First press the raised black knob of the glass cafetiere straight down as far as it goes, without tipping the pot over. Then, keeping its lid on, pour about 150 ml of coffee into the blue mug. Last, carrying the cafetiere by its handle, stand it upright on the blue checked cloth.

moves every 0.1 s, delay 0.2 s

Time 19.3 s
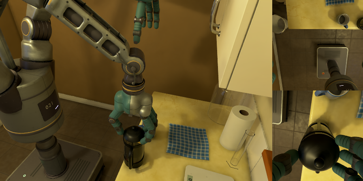C536 R502657391500600500599500486092t500442732i537551734m500563735r463548735e412503394 L513574484500600500469500405201t500620732i537383734m500383734r463383734e411478531

hold
R499496500
hold
hold
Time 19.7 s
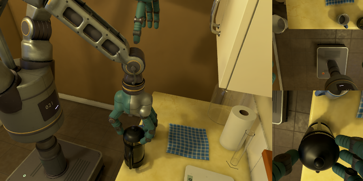C536 R502657391500600500599500486092t500443732i537551734m500563735r463548735e412503394 L513574484500600500469500405201t500620732i537383734m500383734r463383734e411478531

Rt500508499i500493499m500494499r500493499
Rt500501500i500496499m500496499r500497499
Rt500499501i500497500m500498500r500499500
Rt500499500i500498500m500499500
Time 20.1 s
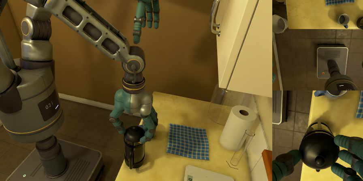C536 R503655391500600500599500486085t500448731i537549734m500561735r463545734e411503394 L513574484500600500469500405201t500620732i537383734m500383734r463383734e411478531

Rt500501500i500499500m500500501
R498502499t500501500i500501500m500501500r500501500
Rt500499500i500502500m500502500r500502500
R498503499t500498500i500503500m500503500r500503500
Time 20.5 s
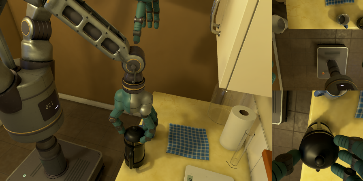C536 R503655391500600500599500486085t500447731i537548734m500560734r463544734e411503394 L513574484500600500469500405201t500620732i537383734m500383734r463383734e412478531

R499504499t500497500i500503500m500503500r500503500
Rt500493500i500508500m500506500r500508500
R499504500t500486500i500516500m500511500r500518500
Rt500483500i500519500m500510500r500521500
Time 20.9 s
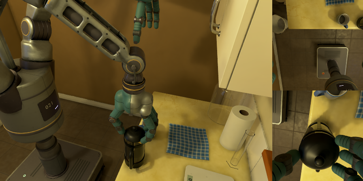C536 R503656391500600500599500486091t500445731i537551734m500563735r463547734e412503394 L513574484500600500469500405201t500620732i537383734m500383734r463383734e412478531

R498502500t500487500i500510500m500505500r500513500
Rt500496500i500502500m500499500
R498500500m500497500
R499500499t500502501m500496500r500499500
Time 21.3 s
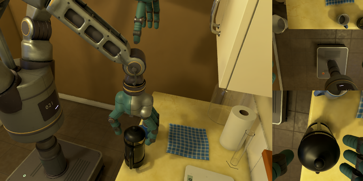C536 R503658391500600500599500486116t500429731i537568734m500573735r463567734e412504394 L513574484500600500469500405201t500620732i537383734m500383734r463383734e412478531

Rm500496500
Rm500495500
R499499500t500501500
Rm500498500
